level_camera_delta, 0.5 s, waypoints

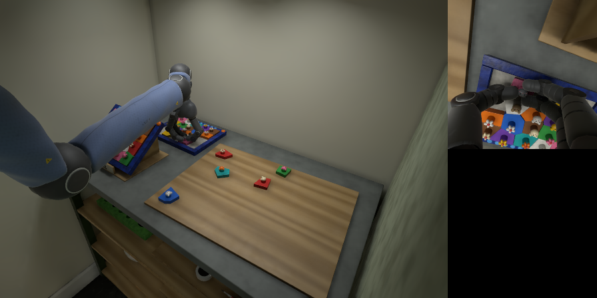R -147 536 909, 0 100 1, -94 -1 35, 4, tips 0 -18 158, 15 9 160, -15 9 159. Base. Camera 563, 1 54 84, 100 -2 0

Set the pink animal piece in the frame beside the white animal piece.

R500499500500500500507t500499500i500507500m500508500 B500500500
